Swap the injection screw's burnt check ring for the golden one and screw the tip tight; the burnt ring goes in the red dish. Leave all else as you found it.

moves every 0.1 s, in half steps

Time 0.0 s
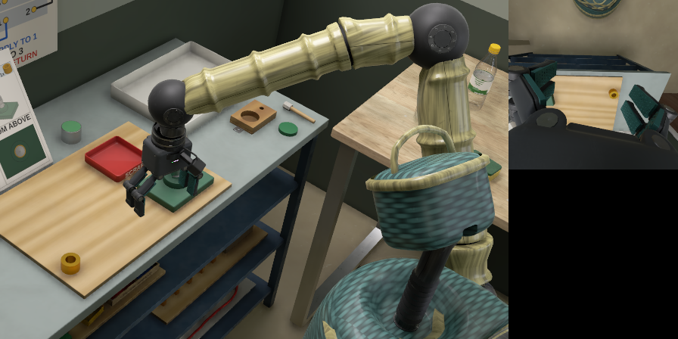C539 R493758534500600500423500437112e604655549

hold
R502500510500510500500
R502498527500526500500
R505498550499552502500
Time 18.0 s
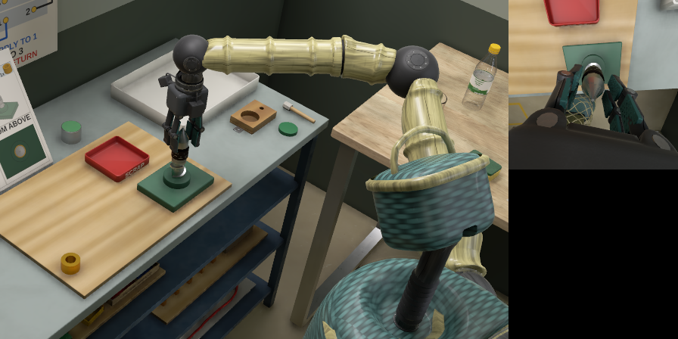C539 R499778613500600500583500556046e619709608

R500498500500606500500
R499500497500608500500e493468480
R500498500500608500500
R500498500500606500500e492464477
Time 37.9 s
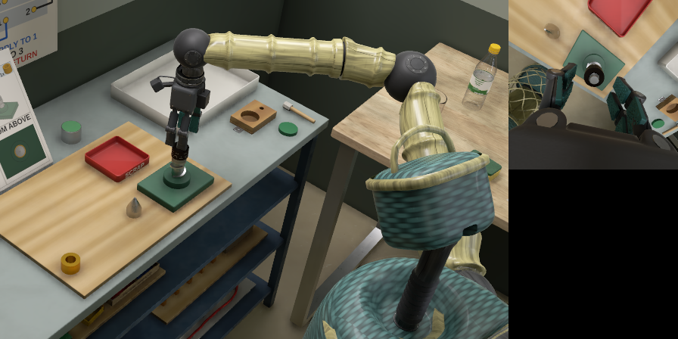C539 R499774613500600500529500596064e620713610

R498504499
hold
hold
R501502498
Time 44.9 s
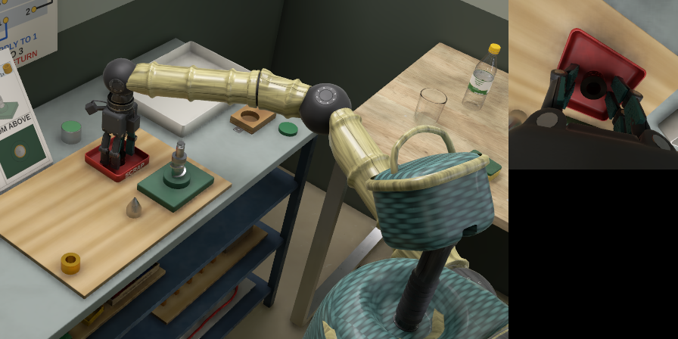C539 R460808629500600500540500592058e577736603

R500458494
R498462484500500500503
R495472461500500500503
R492480431e500480496
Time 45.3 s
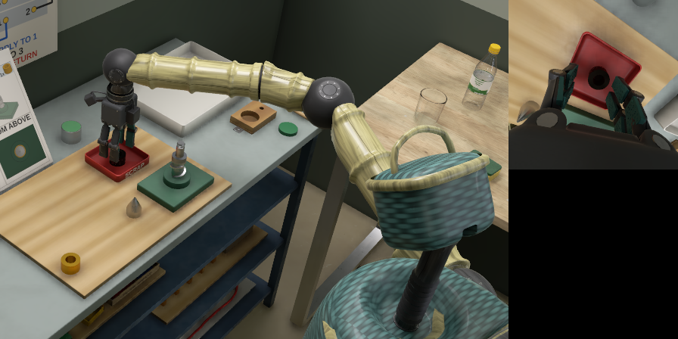C539 R459801627500600500540500592060e577731602

R489484404e501476492
R486488385e495474487
R484488378e485474483
R483490376498500499503e483476480
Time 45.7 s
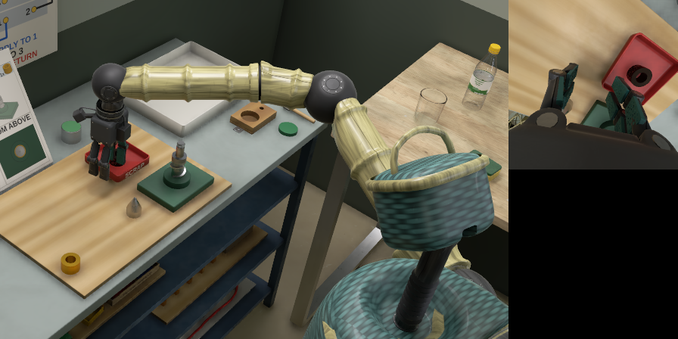C539 R457798605500600501540500592061e576726599

R484494378e479478478
R485496376e474478474
R486498375e471478470
R483498376e468482469
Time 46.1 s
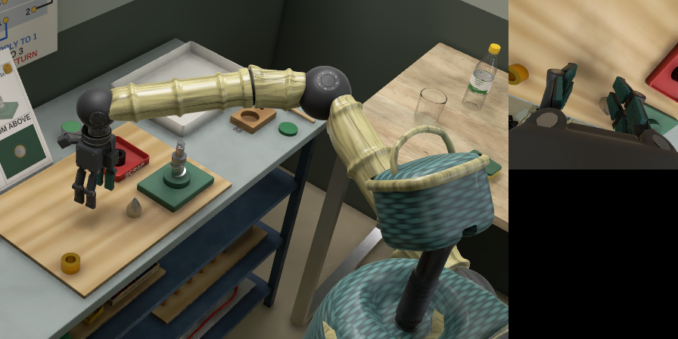C539 R453797575500600500540500592064e571720594

R483500376e465484465
R484504378500500500503e461488464
R486508383
R486510394
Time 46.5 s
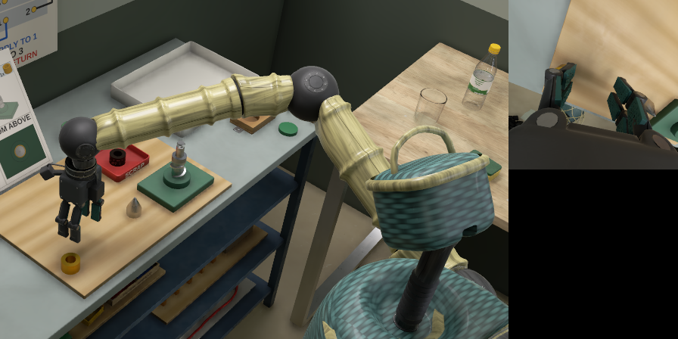C539 R450798549500600501540499592067e562717586

R489512417
R495514446
R498512473
R498510488
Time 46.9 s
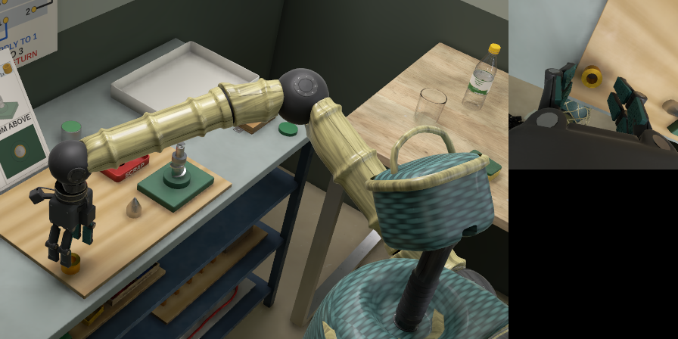C539 R448801536500600501540499592067e557716580

hold
R500502500
hold
hold
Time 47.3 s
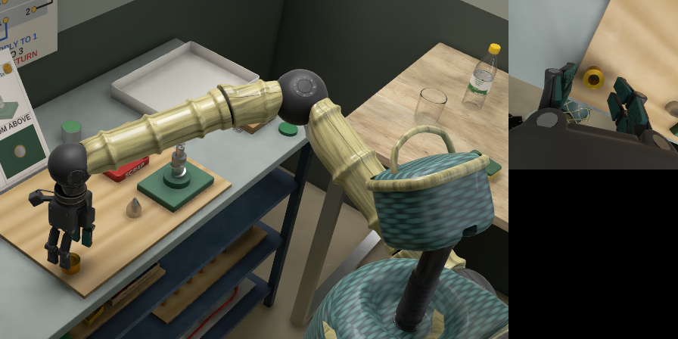C539 R448802536500600500540500592067e557716580

hold
R500504500500500500495
R500518500e498516506
R502534501500500500491
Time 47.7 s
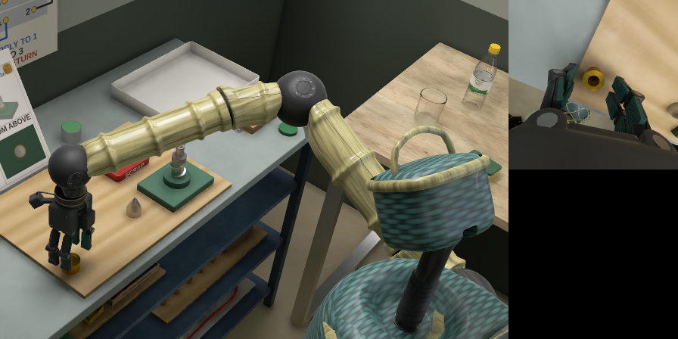C539 R448804536500600500540500592058e557718581

R502544501
R500540500
R500524500
R500508500
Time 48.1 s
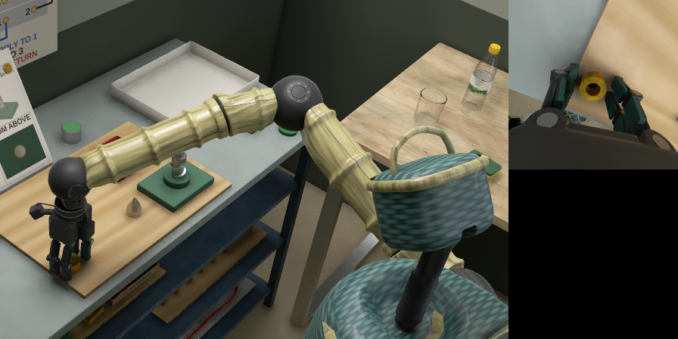C539 R448811536500600500540500592058e555721581

hold
R501498498500500500460
R500498500500500500460
R500500500500500500460
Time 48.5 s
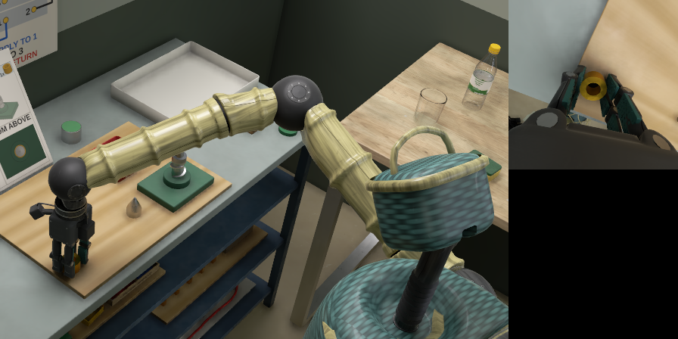C539 R448811536500600500540500592036e556721581

R500500500500500500463
hold
hold
R504486506
R511472515
